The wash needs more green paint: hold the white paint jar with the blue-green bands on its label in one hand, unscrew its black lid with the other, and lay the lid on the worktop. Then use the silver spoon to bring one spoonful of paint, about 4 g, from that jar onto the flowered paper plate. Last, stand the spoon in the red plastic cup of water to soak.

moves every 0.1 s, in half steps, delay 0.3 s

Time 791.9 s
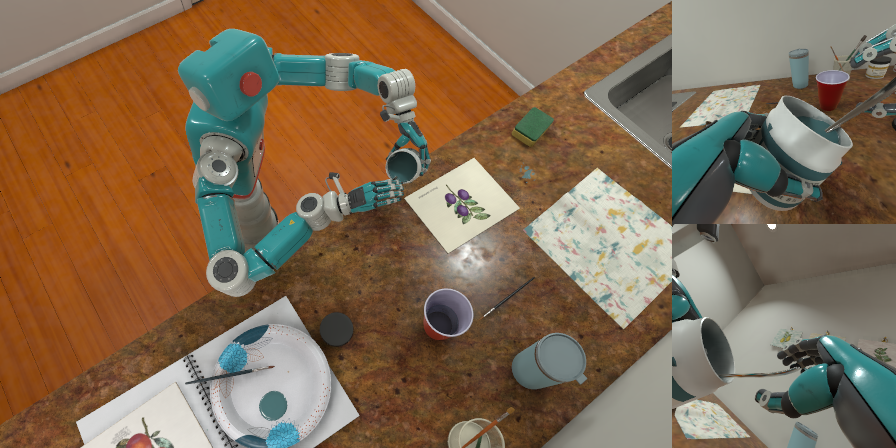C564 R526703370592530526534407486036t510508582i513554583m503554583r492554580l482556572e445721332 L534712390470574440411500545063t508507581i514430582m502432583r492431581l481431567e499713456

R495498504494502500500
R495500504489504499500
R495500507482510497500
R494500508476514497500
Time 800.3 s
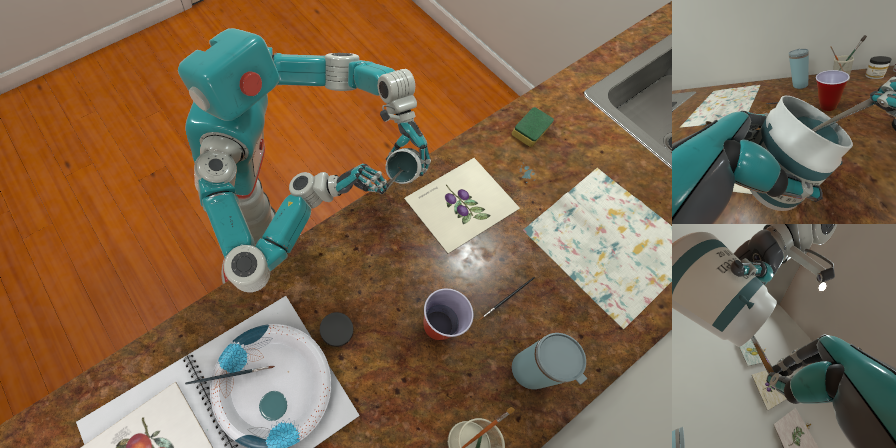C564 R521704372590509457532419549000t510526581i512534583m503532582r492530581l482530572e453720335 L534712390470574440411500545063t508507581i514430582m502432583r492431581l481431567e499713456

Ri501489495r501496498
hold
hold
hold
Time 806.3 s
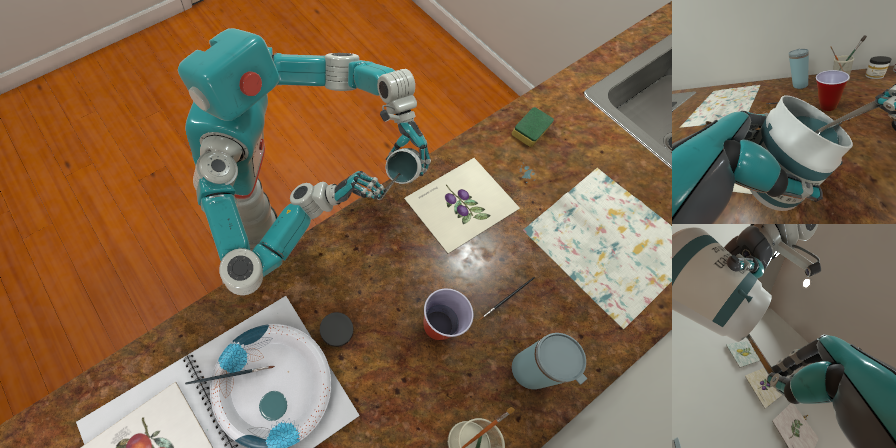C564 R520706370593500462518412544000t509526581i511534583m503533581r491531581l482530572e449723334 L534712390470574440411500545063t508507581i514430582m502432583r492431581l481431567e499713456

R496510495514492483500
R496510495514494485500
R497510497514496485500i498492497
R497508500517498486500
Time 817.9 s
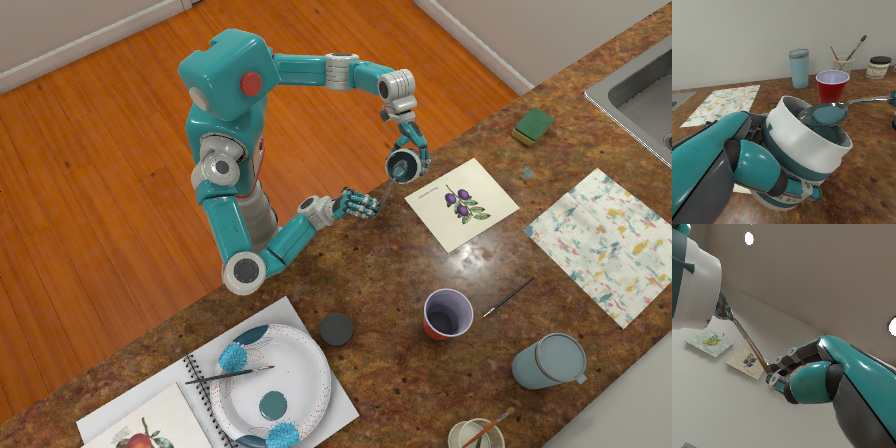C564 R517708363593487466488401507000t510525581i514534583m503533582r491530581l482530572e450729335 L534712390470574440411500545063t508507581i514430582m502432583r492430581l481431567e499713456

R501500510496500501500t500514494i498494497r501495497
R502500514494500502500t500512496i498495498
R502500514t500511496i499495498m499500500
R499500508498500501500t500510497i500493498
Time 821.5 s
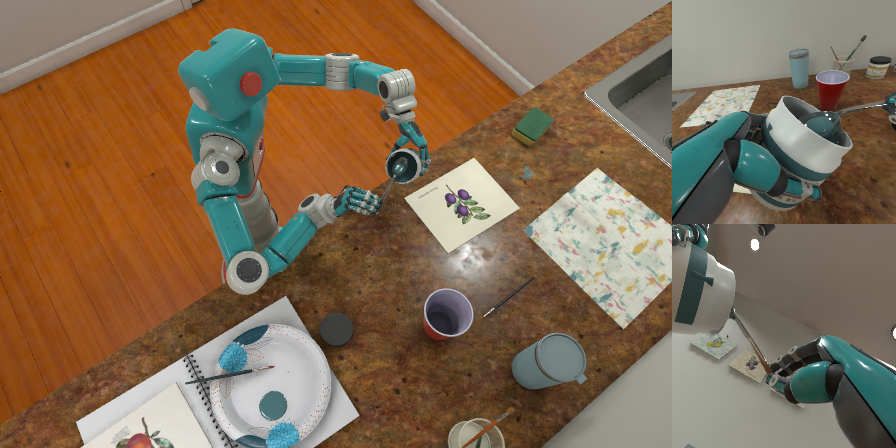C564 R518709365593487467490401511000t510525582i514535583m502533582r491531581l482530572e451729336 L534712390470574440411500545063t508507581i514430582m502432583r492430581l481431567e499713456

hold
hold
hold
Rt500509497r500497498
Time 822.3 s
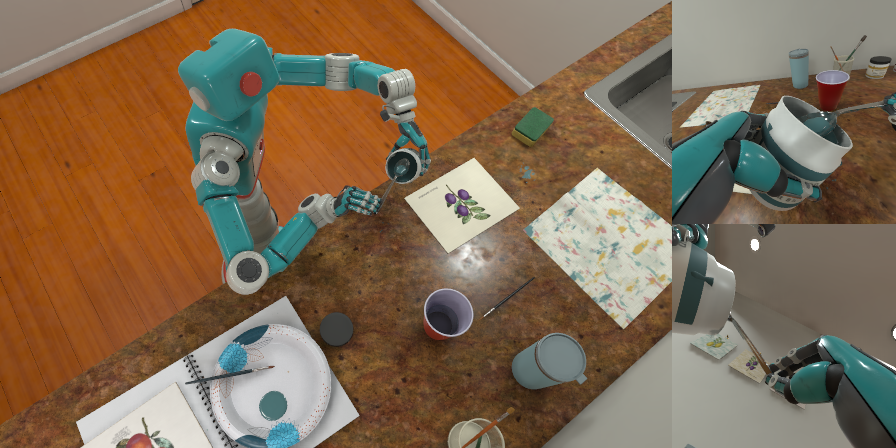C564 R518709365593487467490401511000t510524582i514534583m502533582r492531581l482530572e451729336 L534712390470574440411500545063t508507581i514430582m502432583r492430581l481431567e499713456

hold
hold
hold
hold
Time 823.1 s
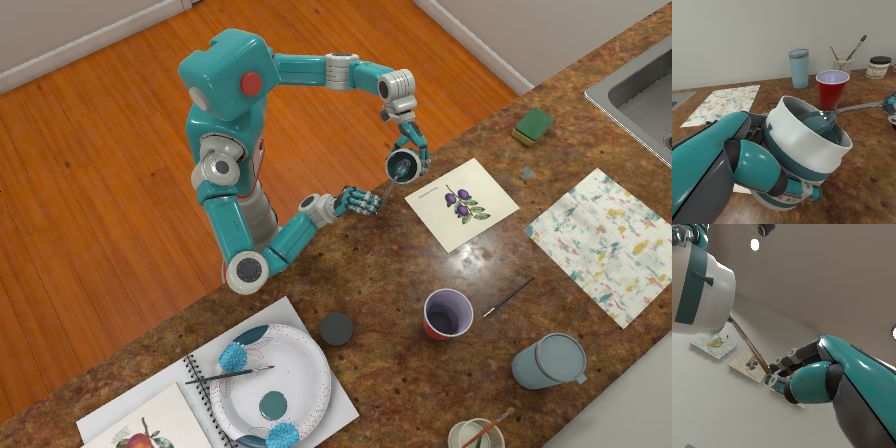C564 R518709365593487467490401511000t510524582i514534583m502533582r491531580l482530572e451729336 L534712390470574440411500545063t508507581i514430582m502432583r492430581l481431567e499713456

hold
hold
hold
hold
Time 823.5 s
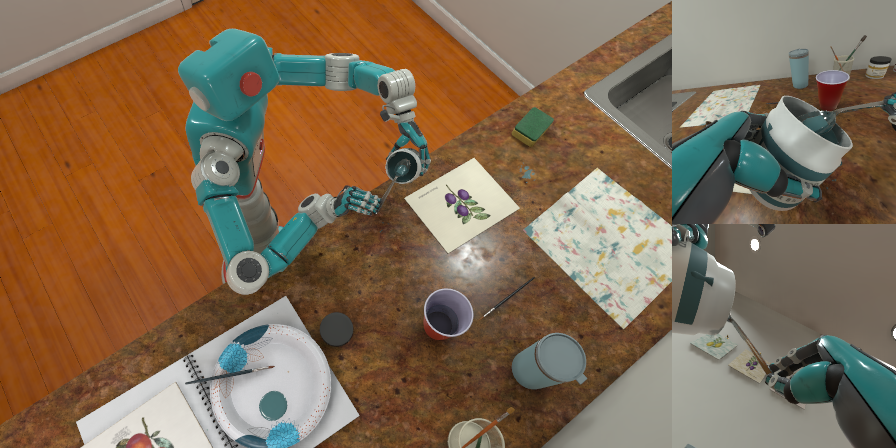C564 R518709365593487467490401511000t510524582i514534583m502533582r491531580l482530572e451729336 L534712390470574440411500545063t508507581i514430582m502432583r492430581l481431567e499713456

hold
hold
hold
hold
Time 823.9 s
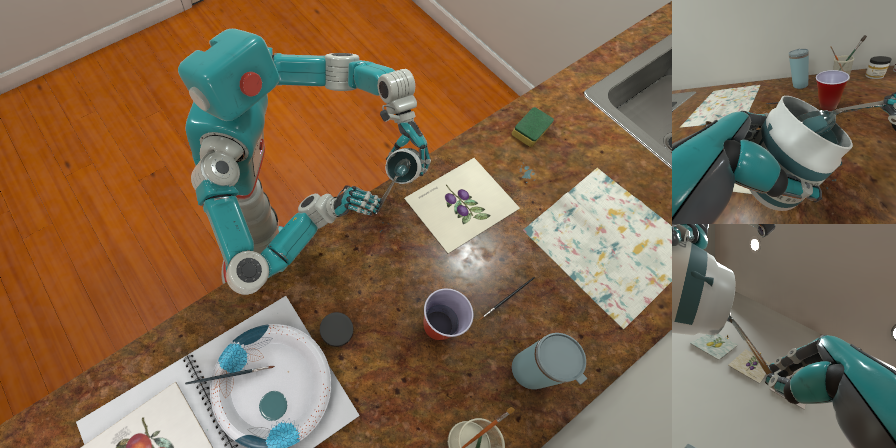C564 R518709365593487467490401511000t510524582i514534583m502533582r491531580l482530572e451729336 L534712390470574440411500545063t508507581i514430582m502432583r492430581l481431567e499713456

R498496504494500502500
R500492506490498506500
R500490506484498512500
R500488506478498514500
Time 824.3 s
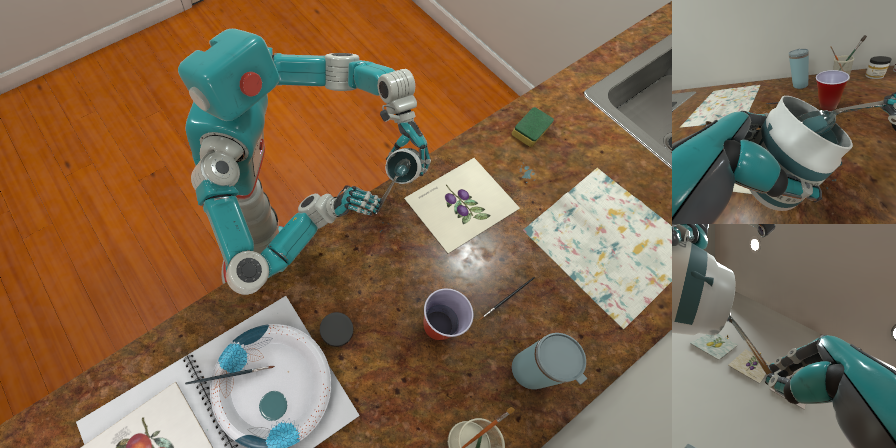C564 R518709365593487467491401511000t510524582i514534583m502533582r491531580l482530572e451729336 L534712390470574440411500545063t508507581i514430582m502432583r492430581l481431567e499713456

R499488508476496515500
R501488510476496515500
R501490510476498515500
R501492510476498513500
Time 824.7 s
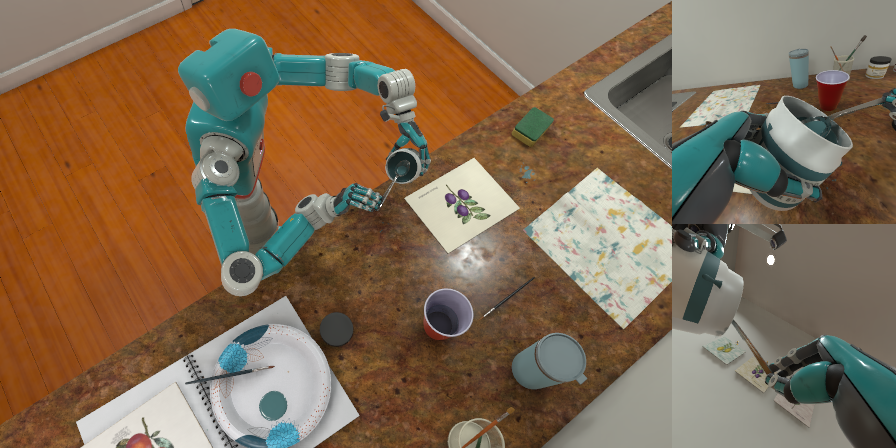C564 R519707366595491470499403524000t510524582i514534583m502533582r491531580l482530572e448727334 L534712390470574440411500545063t508507581i514430582m502432583r492430581l481431567e499713456

R501494510479500510500
R501496510484500509500
R499498508490500506500i499495498
hold
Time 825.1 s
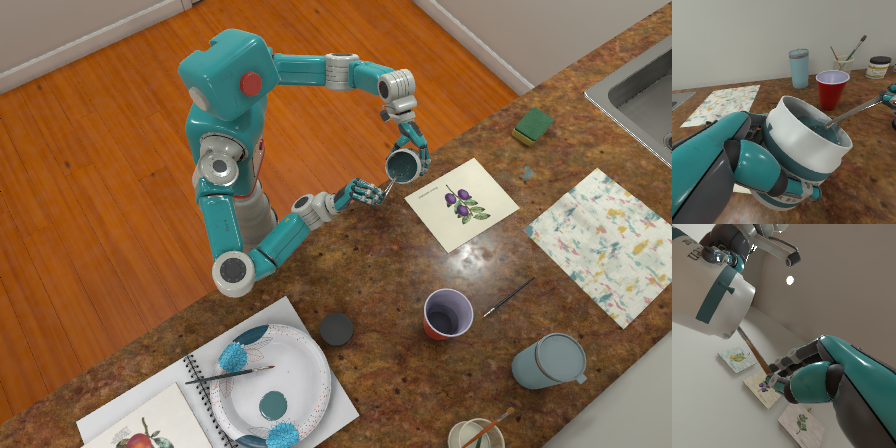C564 R519706368596496472508409540000t510524582i514534583m502533582r491531580l482530572e446723333 L534712390470574440411500545063t508507581i514430582m502432583r492430581l481431567e499713456

R496500501502500499500
R494502500507500496500
R495506497516500491500
R495510497524500487500
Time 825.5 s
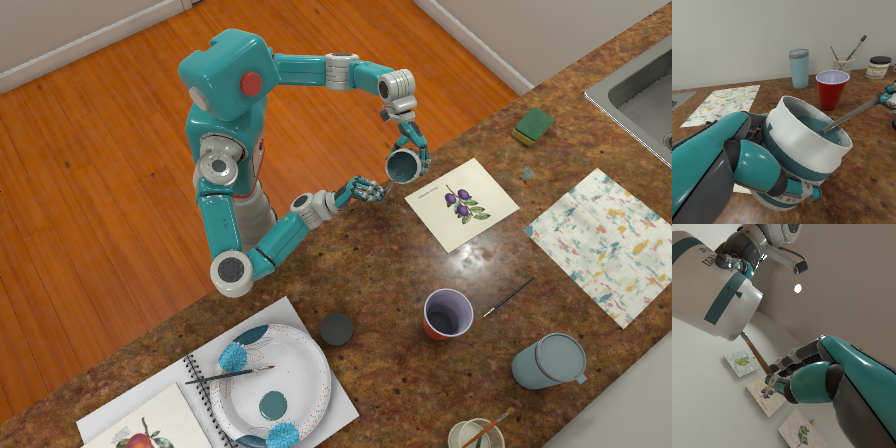C564 R520706369596498472511412546000t510524582i514534583m502533582r491531580l482530572e445722332 L534712390470574440411500545063t508507581i514430582m502432583r492430581l481431567e499713456

R495516497530500482500
R495518497534500481500
R494516500534500481500
R496512501528500484500e525518513
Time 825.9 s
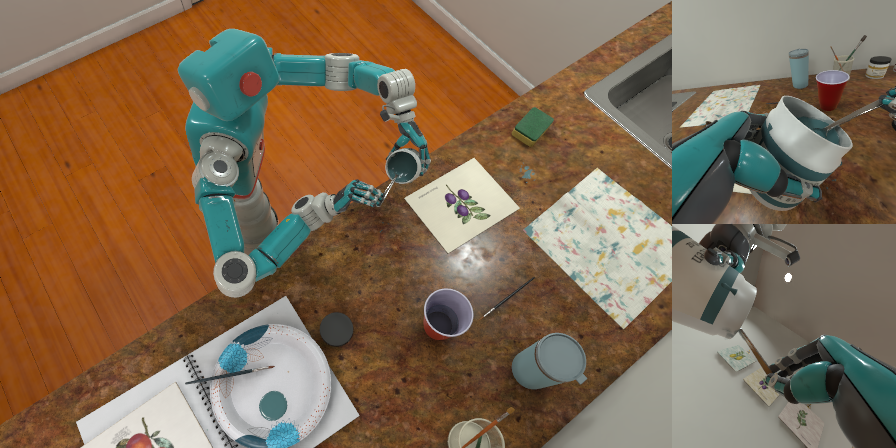C564 R519707368596495472505406533000t510524582i514534583m502533582r491531580l482530572e446724333 L534712390470574440411500545063t508507581i514430582m502432583r492430581l481431567e499713456

R497504500518500490500
R497496500
R496496501502500499500
hold
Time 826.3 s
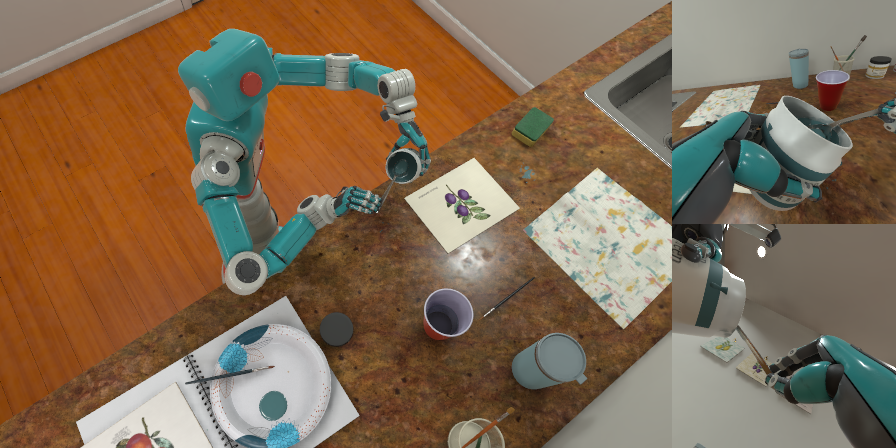C564 R519711367595489470493401512000t510524582i514534583m502533582r491531580l482530572e450729336 L534712390470574440411500545063t508507581i514430582m502432583r492430581l481431567e499713456

hold
hold
hold
hold
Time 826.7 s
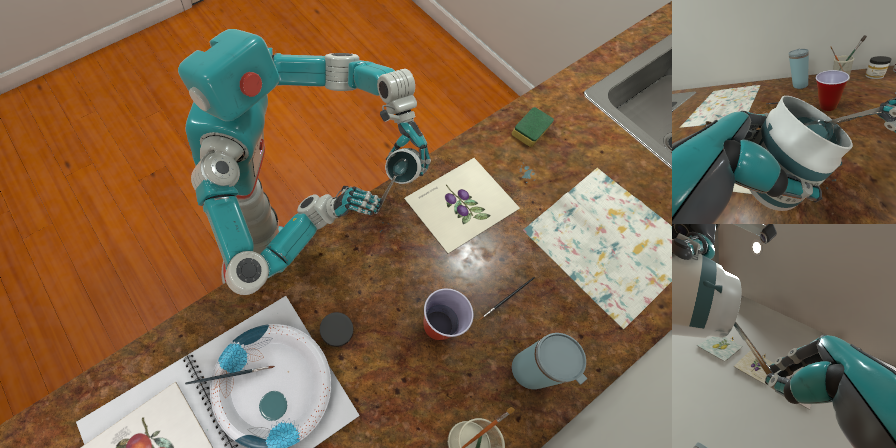C564 R518710367595489470492401510000t510524582i514534583m502533582r491531580l482530572e450729336 L534712390470574440411500545063t508507581i514430582m502432583r492430581l481431567e499713456

hold
hold
hold
hold
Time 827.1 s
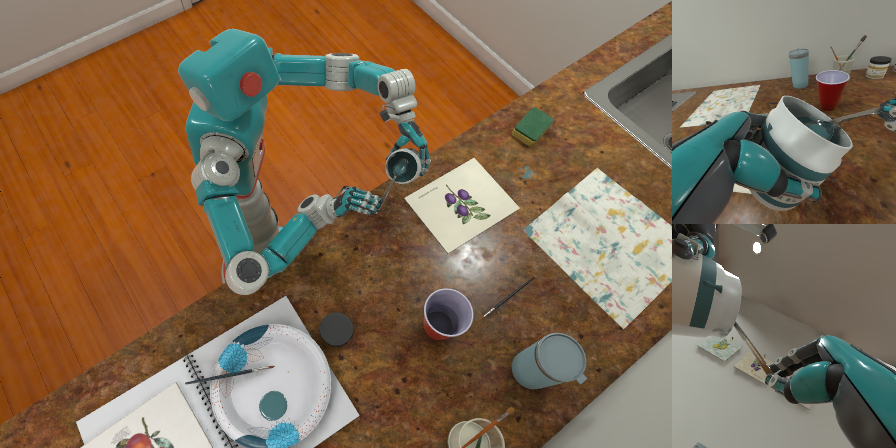C564 R518710367595489470492401510000t510524582i514534583m502533582r491531580l482530572e450729336 L534712390470574440411500545063t508507581i514430582m502432583r492430581l481431567e499713456

hold
hold
hold
hold
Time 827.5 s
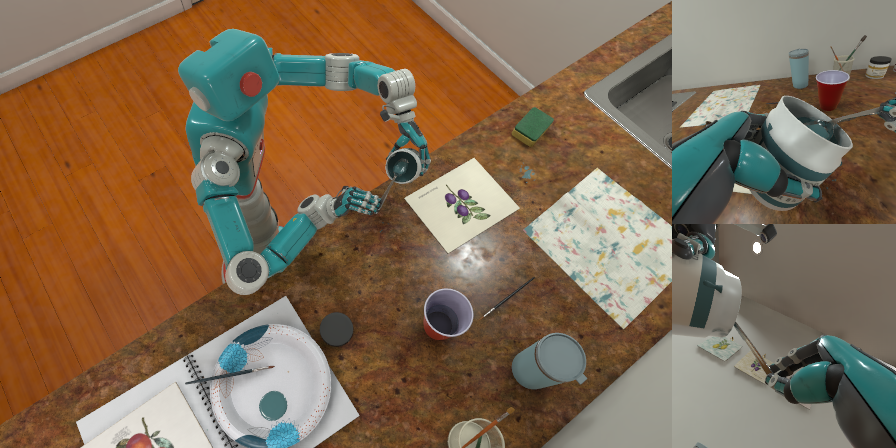C564 R518710367595489470492401510000t510524582i514534583m502533582r491531580l482530572e450729336 L534712390470574440411500545063t508507581i514430582m502432583r492430581l481431567e499713456

hold
hold
hold
hold
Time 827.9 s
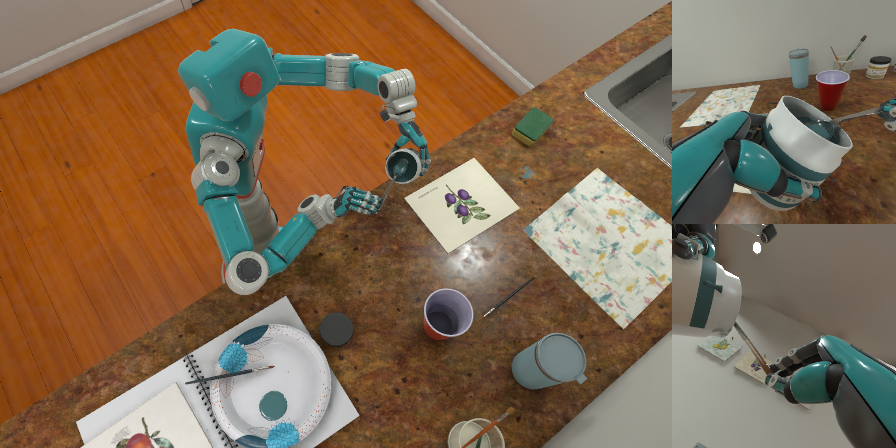C564 R518710367595489470492401510000t510524582i514534583m502533582r491531580l482530572e450729336 L534712390470574440411500545063t508507581i514430582m502432583r492430581l481431567e499713456

hold
hold
hold
hold
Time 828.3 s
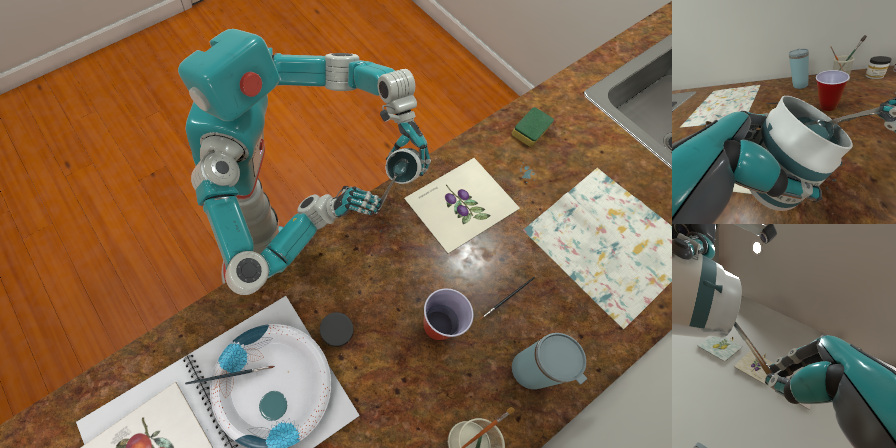C564 R518710367595489470492401510000t510524582i514534583m502533582r491531580l482530572e450729336 L534712390470574440411500545063t508507581i514430582m502432583r492430581l481431567e499713456

hold
hold
hold
hold
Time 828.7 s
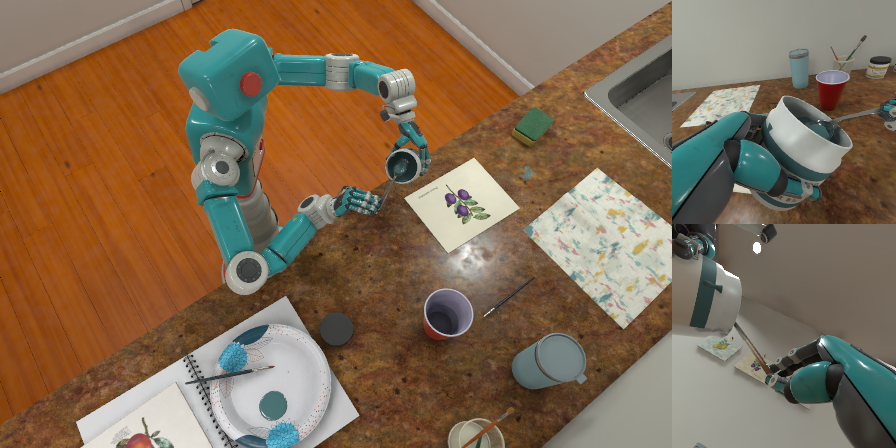C564 R518710367595489470492401510000t510524582i514534583m502533582r491531580l482530572e450729336 L534712390470574440411500545063t508507581i514430582m502432583r492430581l481431567e499713456

hold
hold
hold
hold
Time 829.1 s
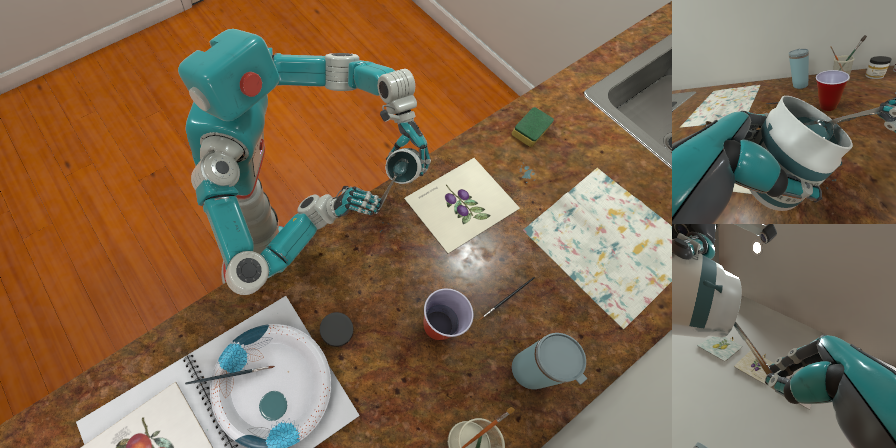C564 R518710367595489470492401510000t510524582i514534583m502533582r491531580l482530572e450729336 L534712390470574440411500545063t508507581i514430582m502432583r492430581l481431567e499713456

hold
hold
hold
hold
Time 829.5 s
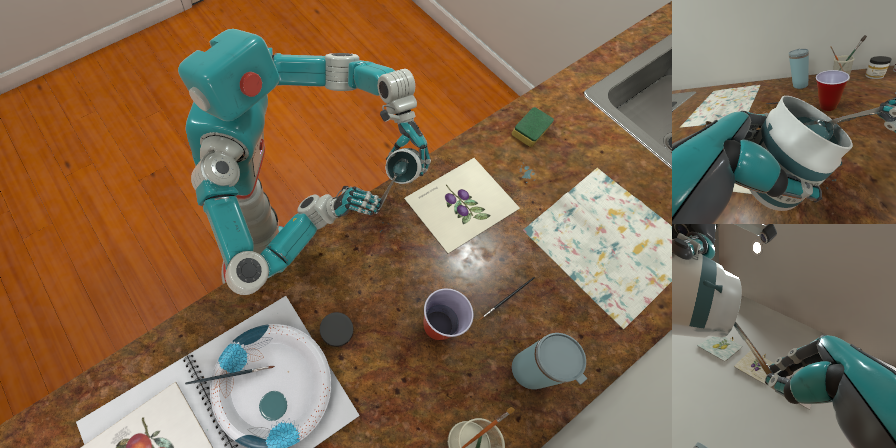C564 R518710367595489470492401510000t510524582i514534583m502533582r491531580l482530572e450729336 L534712390470574440411500545063t508507581i514430582m502432583r492430581l481431567e499713456

R497496500
R496496498
R493496495
R491496492499500498500
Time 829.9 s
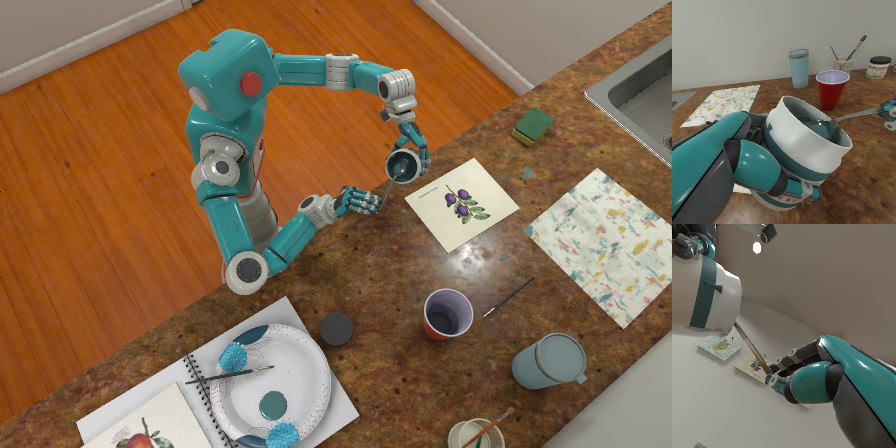C564 R518710366595489470492401510000t510524582i514534583m502533582r491531580l482530572e450729336 L534712390470574440411500545063t508507581i514430582m502432583r492430581l481431567e499713456

R487494485
R484492479499502498500
R482492473t499510496
R478492466500504497500
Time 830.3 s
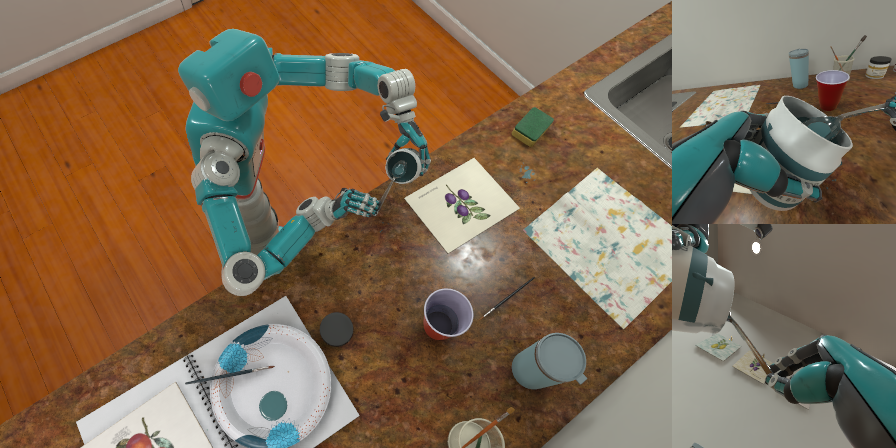C564 R517710365595488470491401511000t510524582i514534583m502533582r491531580l482530572e449729335 L534712390470574440411500545063t508507581i514430582m502432583r492430581l481431567e499713456

R476492457500506497500
R475492453500510500500
R473494447500512500500
R471496443500514500500
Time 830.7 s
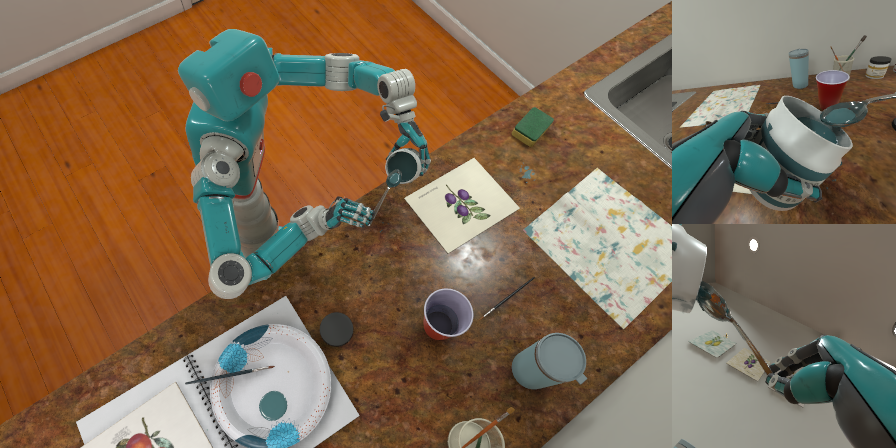C564 R514708357594487468490401511000t510525582i514534583m502533582r491531580l482530572e443725332 L534712390470574440411500545063t508507581i514430582m502432583r492430581l481431567e499713456

R470498438500518500500 L494500502
R469500437500520500500 L493502501496500501500
R466502437499522498500 L490504495493500504500
R465504435500524500500 L488508492491502505500
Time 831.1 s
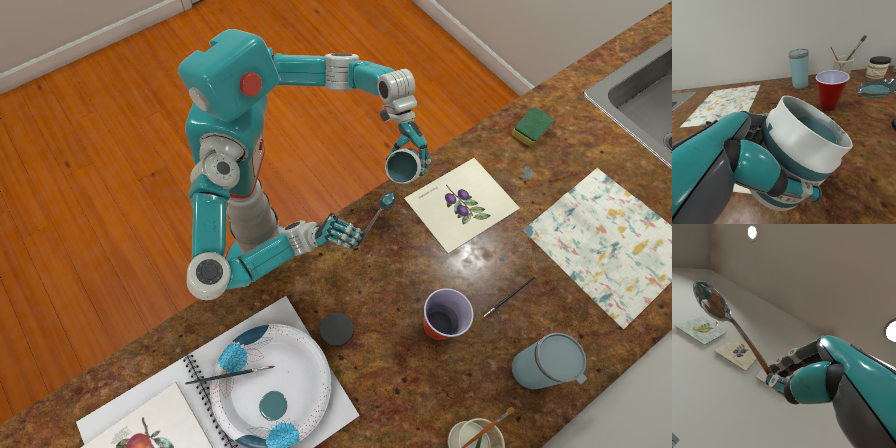C564 R508708345591488460492401512000t510525582i514534583m502533582r491531580l482530572e434720331 L534712390470574440411500545063t508507581i514430582m502432583r492430581l481431567e499713456

R462504435500524500500 L482512489490502506500
R457504439500524500500 L480514486487502506500
R453506440500524500500 L478516484484502509500
R452506441500524500500 L478516484484502509500
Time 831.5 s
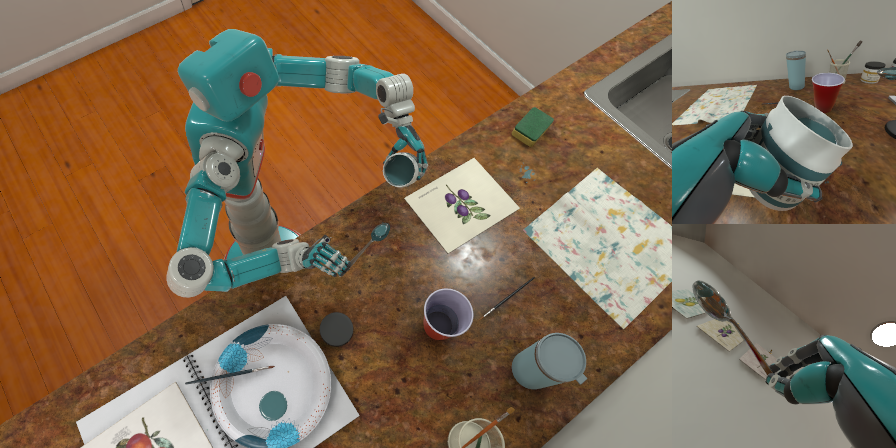C564 R501708330583487445494401513000t510525582i514534583m502533582r491531580l482530572e426715331 L532714388467570436411499546063t508507581i514430582m502432583r492430581l481431567e499715457

R449506444500522500500 L478518484484502509500
R447508448500522500500 L477518483484502509500
R445508449499522498500 L477518483484502509500
R442508452500522500500 L479516481484502509500
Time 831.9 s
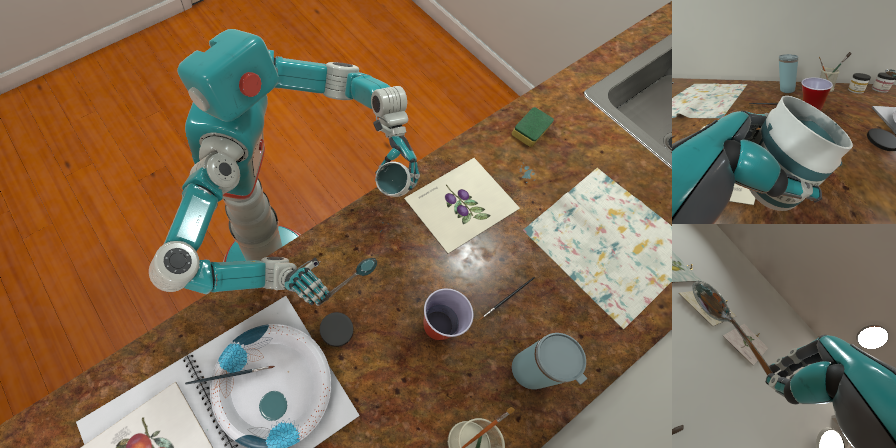C564 R491710317572487432496401514000t510525582i514534583m502533582r491531580l482530572e420710332 L528717384462560429412499547063t508507581i514430582m502432583r492430581l481431567e498721457

R439508455502522499500 L476516478484502509500
R436508457502524499500 L473516478485502507500
R436510460500522500500 L471518475487502506500
R434510464500522500500e482496507 L467518471487502506500
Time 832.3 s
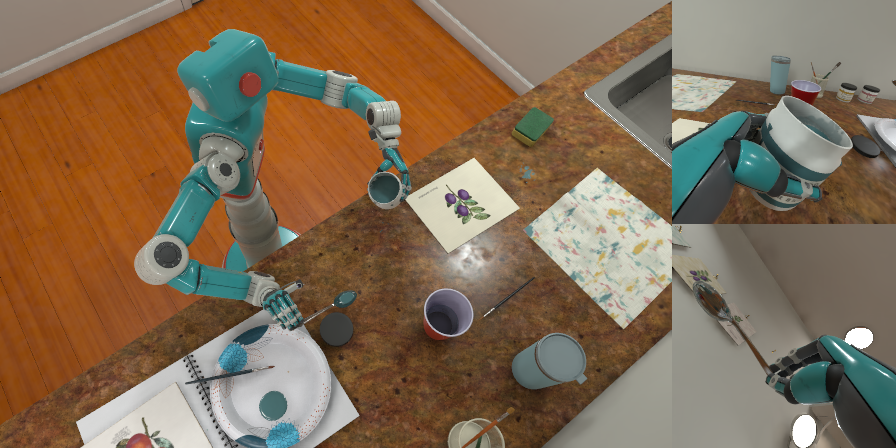C564 R479712305561487422499401515000t510525582i514534583m502533582r491531580l482530572e415706334 L524721379457548424412499548063t508507581i514430582m502432583r492430581l481431567e497727456

R433510466500522500500 L465516469488502508500
R433510468500522500500t500509497 L463516466490502506500
R438510474500520500500 L463516466491502505500
R445508479500516500500 L461516465490502506500
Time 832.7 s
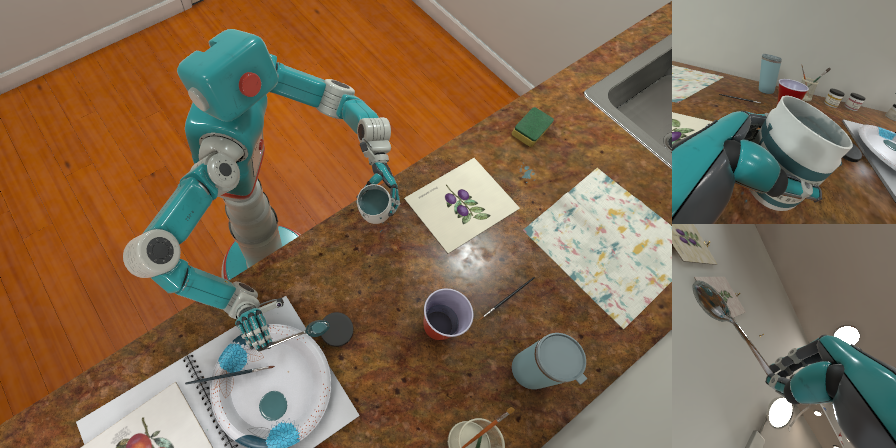C564 R465715296547487413501401515000t510525582i514534583m502533582r491531580l482530572e411703336 L517725372454538420413499550063t508507581i514430582m502432583r492430581l481431567e495734454

R453508483501514504500 L461516465488502505500
R461506486502512509500 L461518465488502505500
R471506491505510515500 L461518465490500506500e487510476
R480506496506506519500 L463516466491500505500e492502478
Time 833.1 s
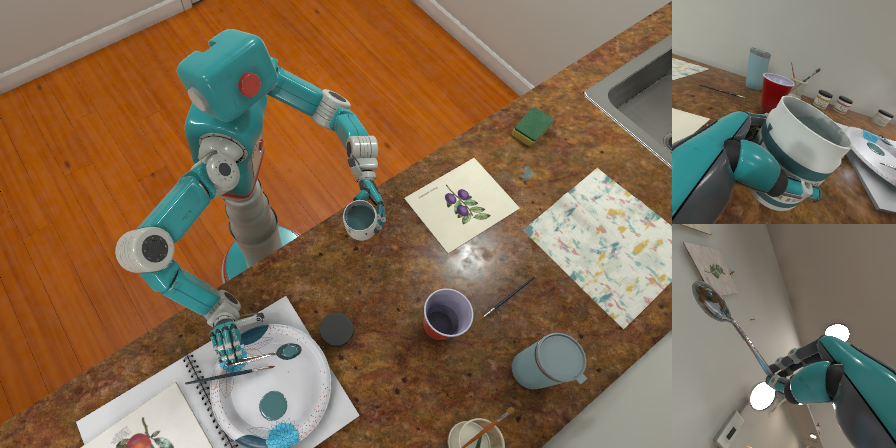C564 R453717290535488407503401514000t510524582i514534583m502533582r491531580l482530572e408702337 L510729364451530418414499551063t508507581i514430582m502432583r492430581l481431567e492738449

R490506501507504523500 L463514466491502505500e490500477
R497504503510502526500 L464516465490502506500e488502474
R503506503511502531500 L463518466490502506500e488502474
R505508503512504532500 L467520471491500505500e488502474
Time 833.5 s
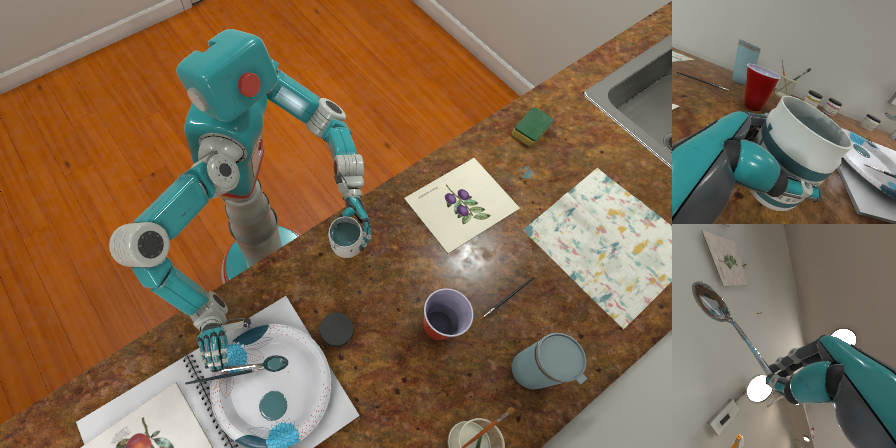C564 R447719287531495405516402510000t510524582i514534583m502533582r491531580l482530572e407699339 L502732356449522417414499552063t508507581i514430582m502432583r492430581l481431567e489741444

R508508503513504534500 L472524477493500504500e489502478
R508510503512504535500 L477526483e493500482
R511512504510504533500 L485528489496500501500e497498487
R511512504511504531500 L492530497e499496493
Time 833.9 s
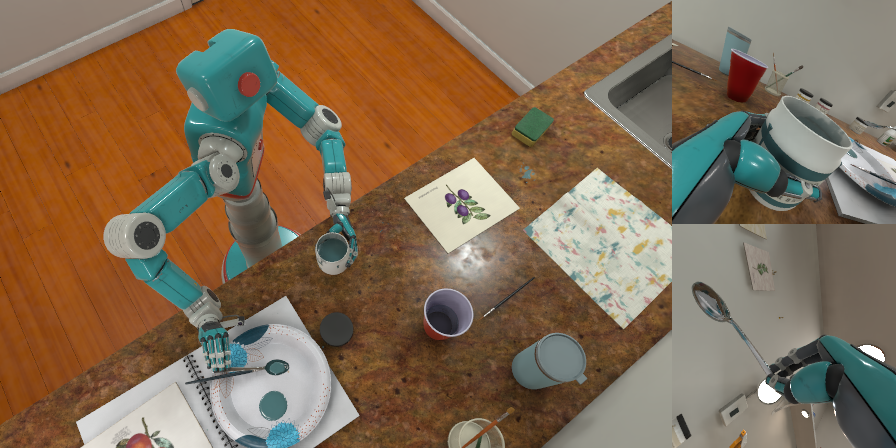C564 R448721287528510404538407502000t510524582i514534583m502533582r491531580l482530572e406694341 L495737348448514416415499552063t508507581i514430582m502432583r492430581l481431567e486743439

R511510504509504529500 L496530501e499496496
R508508503508506525500 L497526503e499498496
R507508505506504519500 L495520504e499498496
R505506503505502515500 L495514504e502496496
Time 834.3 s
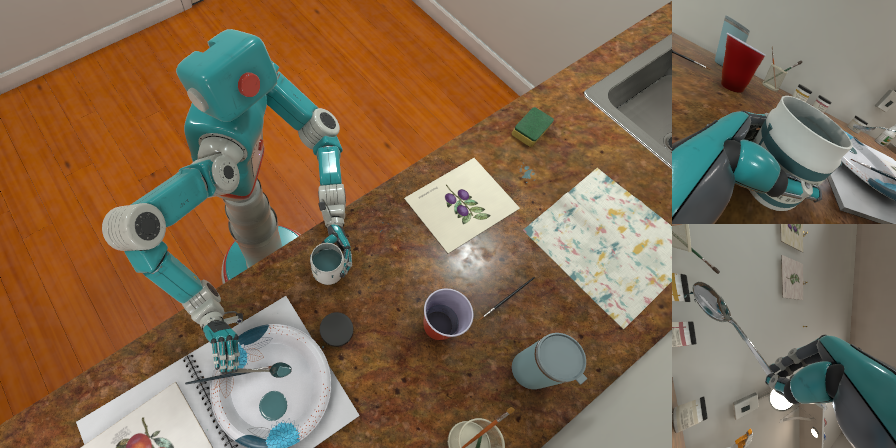C564 R451724288521524405559419493000t510524582i514534583m502533582r491531580l482530572e407689343 L493743346448512416415500553063t508507581i514430582m502432583r492430581l481431567e485743437

R503502503504502510500 L497508503e502494496
R501500502502502506500 L497502503e502494496
R500500503 Le500496497
hold
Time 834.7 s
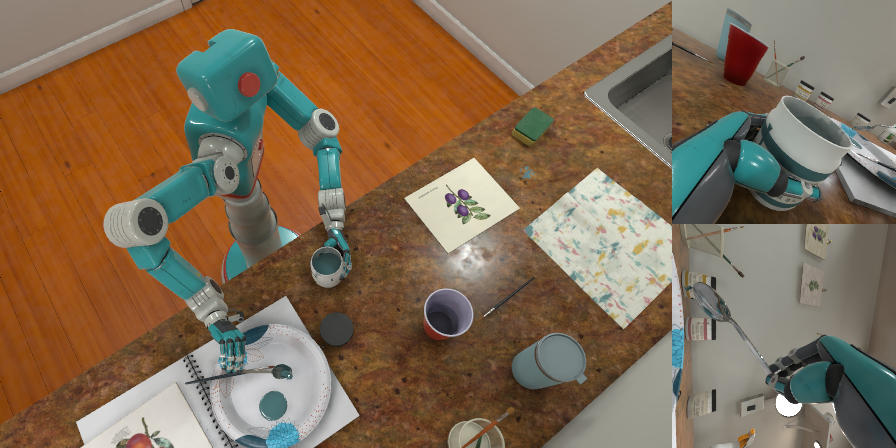C564 R452726288515530406569429488000t510524582i514534583m502533582r491531580l482530572e409687344 L493748346448512416415500553063t508507581i514430582m502432583r492430581l481431567e485743437

R498498504500500500500
hold
hold
hold
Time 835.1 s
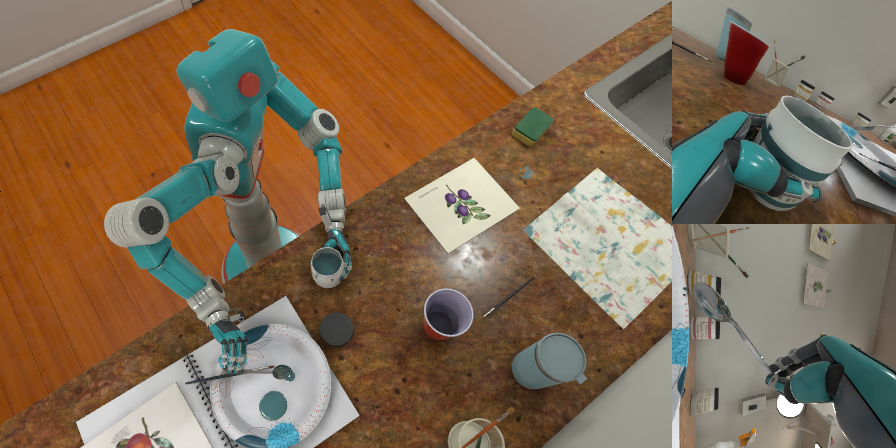C564 R453727288513531406570430487000t510524582i514534583m502533582r491531580l482530572e409686344 L493748346448512416415500553063t508507581i514430582m502432583r492430581l481431567e485743437

hold
hold
hold
hold
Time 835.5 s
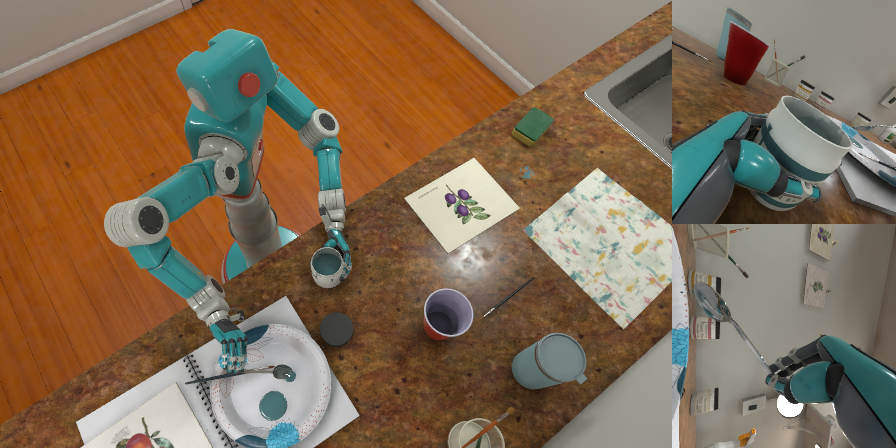C564 R453727288513531406570430487000t510524582i514534583m502533582r491531580l482530572e409686344 L493748346448512416415500553063t508507581i514430582m502432583r492430581l481431567e485743437

hold
hold
hold
L497496505
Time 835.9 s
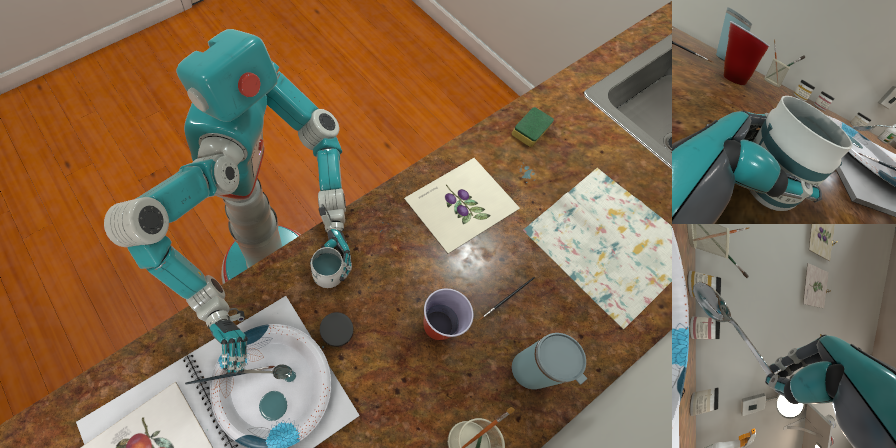C564 R453727288513531406570430487000t510524582i514534583m502533582r491531580l482530572e409686344 L493748346448512416415500553063t508507581i514430582m502432583r492430581l481431567e485743437

hold
hold
L495498504
hold
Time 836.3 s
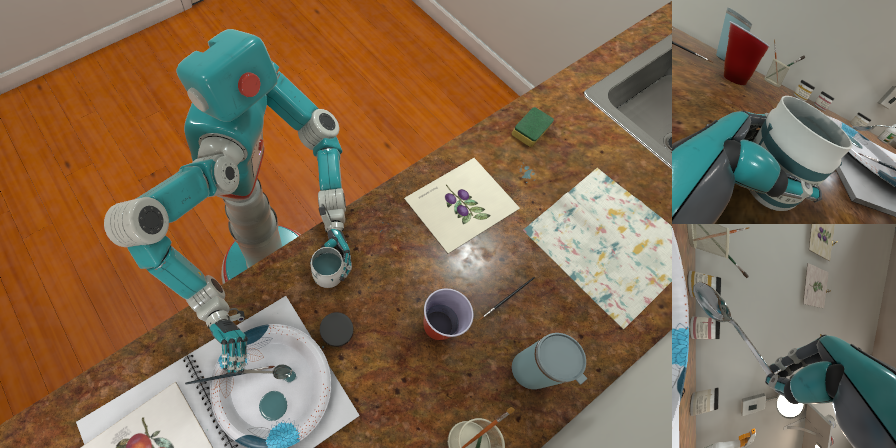C564 R453727288513531406570430487000t510524582i514534583m502533582r491531580l482530572e409686344 L493748346448512416415500553063t508507581i514430582m502432583r492430581l481431567e485743437

hold
R497496503499500498500 L497492503
R494494502498498494500 L498486504
R491490502495498485500 L498478504
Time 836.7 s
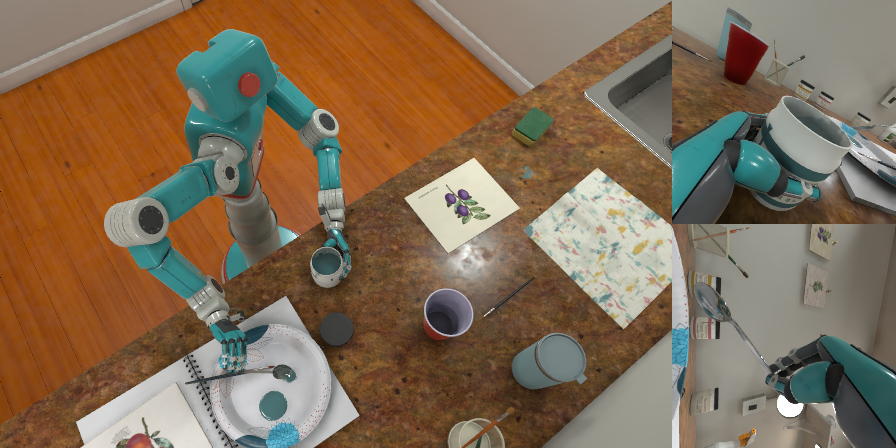C564 R453727288513531406570430487000t510524582i514534583m502533582r491531580l482530572e409686344 L493748346448512416415500553063t508507581i514430582m502432583r492430581l481431567e485744437

R489488502493496480500 L497470505
R486484502490494474500 L501464510502500499500
R483482502489494469500 L509458516503500497500
R483480502488494465500 L517456525507500496500
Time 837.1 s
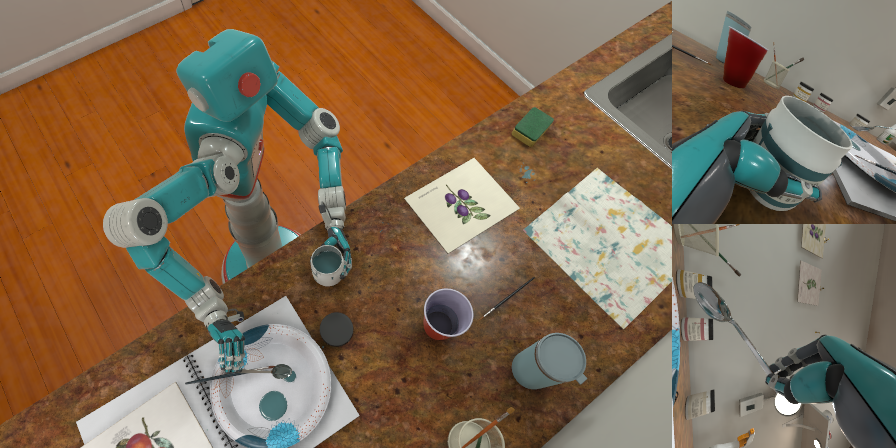C564 R452725288516528405565425489000t510524582i514534583m502533582r491531580l482530572e409687344 L493745346448512416415500553063t508507581i514430582m502432583r492430581l481431567e485743437

R484478503487494464500 L525458534510500494500
R487478503487496464500 L534460545512498492500
R489478502485496465500 L540462552513498491500
R497478505485494468500 L543464555516498491500
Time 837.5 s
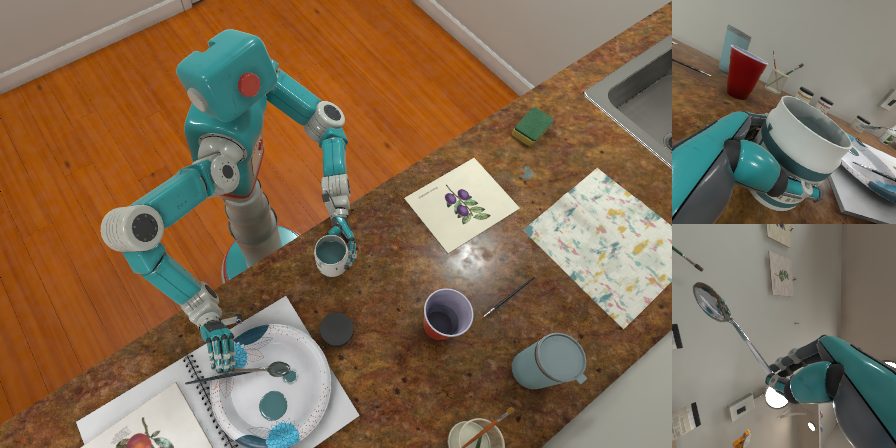C564 R449721287526515405547411498000t510524582i514534583m502533582r491531580l482530572e406691343 L496737350448516416415499553063t508507581i514430582m502432583r492430581l481431567e489740440

R508478509487492469500 L544466554516496491500e525434541
R523480514489490475500 L544466554518496490500e519434537
R540480521491486481500 L544466554518498490500
R559482531495480488500 L542466554518498490500
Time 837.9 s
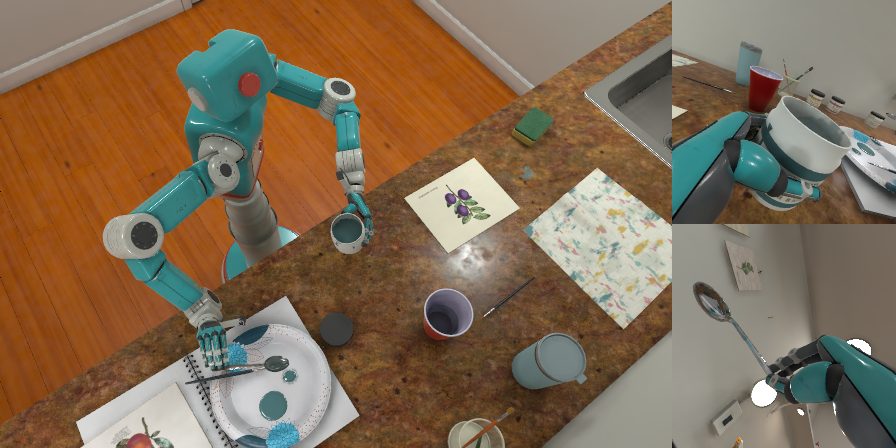C564 R448717288532498405523403509000t510524582i514534583m502533582r491531580l482530572e405696341 L505730360451529418414499551063t508507581i514430582m502432583r492430581l481431567e496729449

R573484538498476494500 L539466551518498490500
R582484545499472496500 L538468549518498490500
R583486553500470497500 L537470545518496490500
R581488560500470500500 L535472544518496490500
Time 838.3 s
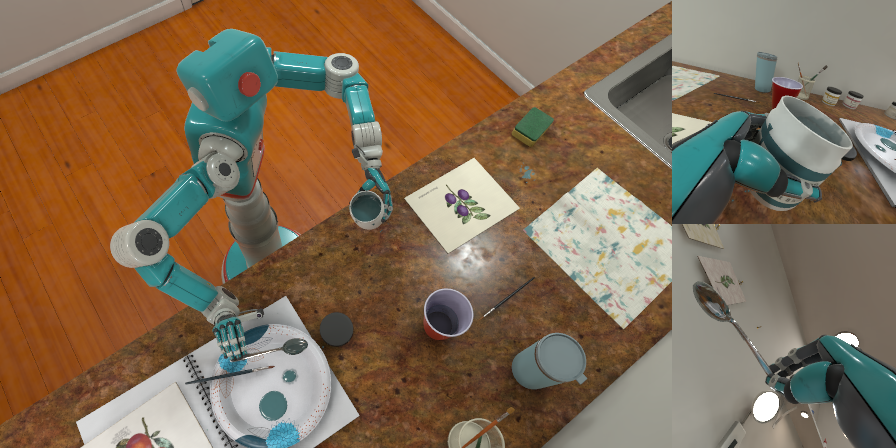C564 R459713293542490410510402516000t510524582i514534583m502533582r491531580l482530572e407699339 L516724371455543421413499549063t508507581i514430582m502432583r492430581l481431567e499718458

R578488562500470500500 L532472543519496489500
R575488568500468500500 L531474542519498489500
R570490572502468499500 L531474539519498489500
R566490575502468499500 L527476535518498490500
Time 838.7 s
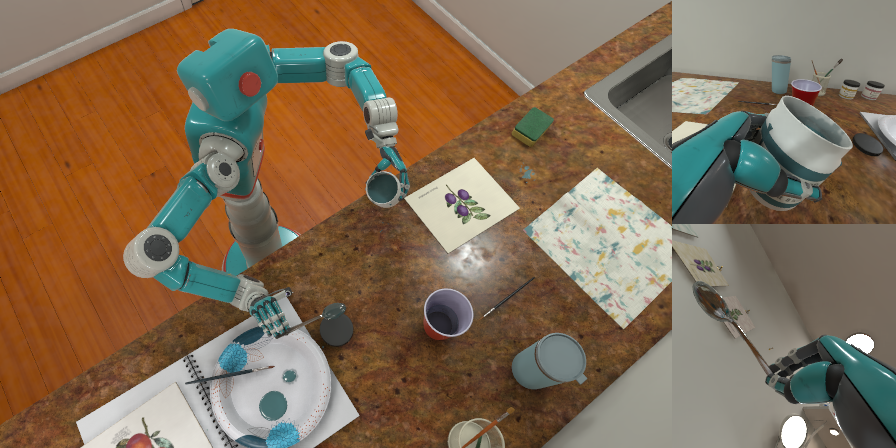C564 R477710304560489421505402517000t510524582i514534583m502533582r491531580l482530572e411702336 L524718380461556427412499547063t508507581i514430582m502432583r492430581l481431567e499712462

R561490579499468498500 L521480530513498491500
R555490585499468498500t501510497i500494498r501498499 L513484524512498492500
R549490587502468499500 L509486516510498494500
R545490588502468499500 L502490509509498495500
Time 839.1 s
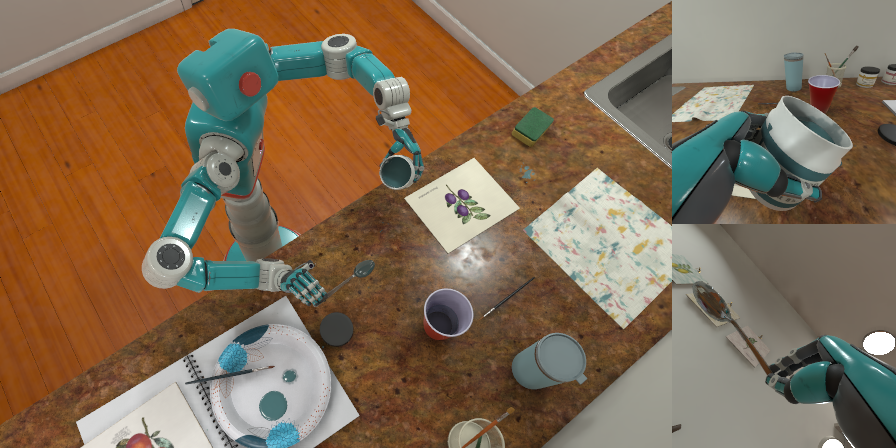C564 R493708319576489436500401517000t510524582i514534583m502533582r491531580l482530572e417707333 L531714388467568435411500545063t508507581i514430582m502432583r492430581l481431567e498707462

R539492588500470500500 L498494504507500496500
R534492582497474500500 L498496504506500498500
R527492574497478500500 L497496505503500497500
R523494563498484501500 L495496504503500497500
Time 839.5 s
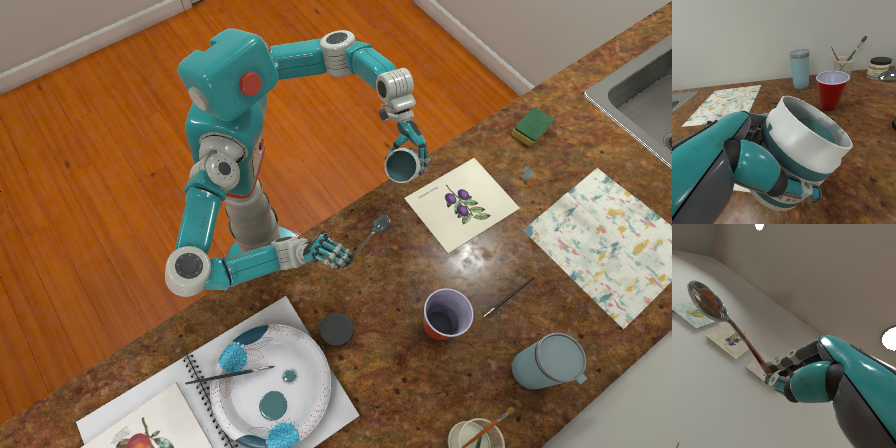C564 R504707338589489455495401516000t510524582i514534583m502533582r491531581l482530572e425714331 L533712390470574440410500544063t508507581i514430582m502432583r492430581l481431567e498704462

R519496550498490501500
R516496537497494500500
R511498528
R506498519498498501500
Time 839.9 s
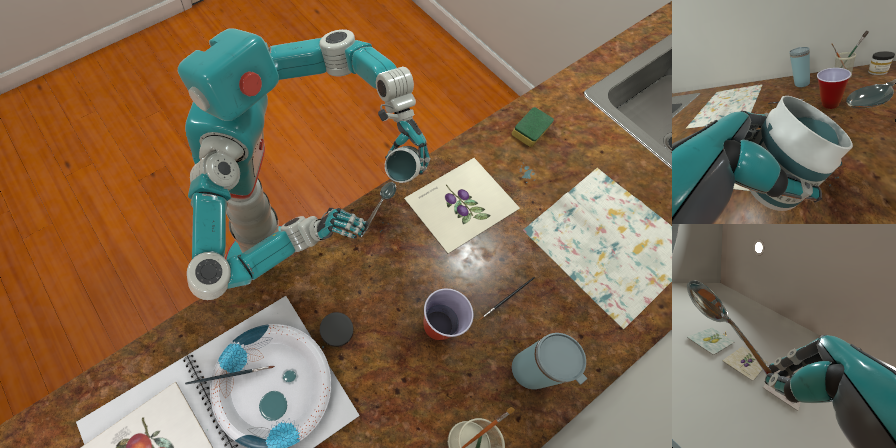C564 R511706352594489468494402516000t510524582i514534583m502533582r491531581l482530572e434720331 L533711391471576442410500544063t508507581i514430582m502432583r492430581l481431567e497703461

R502498511
hold
hold
hold
